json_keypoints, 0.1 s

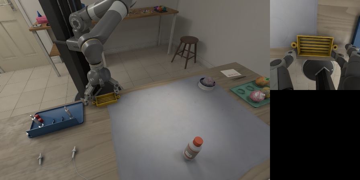R 423 -387 776, 6 -7 -100, -78 -63 0, 104, tips 0 -67 176, 30 104 171, 0 60 178, -30 103 172. Base. Camera 770 -785 1273, -27 68 -68, 94 35 -3
{"arm": {"points": [416.4, -379.0, 895.9, 471.6, -347.9, 776.6, 375.2, -426.1, 776.2], "thumb": [0.0, -66.9, 175.7], "index": [30.3, 103.7, 171.3], "middle": [0.0, 60.4, 177.9], "ring": [-30.3, 103.2, 171.9]}, "base": [0.0, 0.0, 0.000]}

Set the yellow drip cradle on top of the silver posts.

{"arm": {"points": [414.6, -379.9, 912.4, 464.4, -354.0, 793.1, 379.6, -422.8, 792.8], "thumb": [0.0, -52.6, 176.2], "index": [30.3, 97.2, 174.8], "middle": [0.0, 39.2, 176.9], "ring": [-30.3, 95.6, 175.9]}, "base": [-0.3, 0.0, 0.000]}
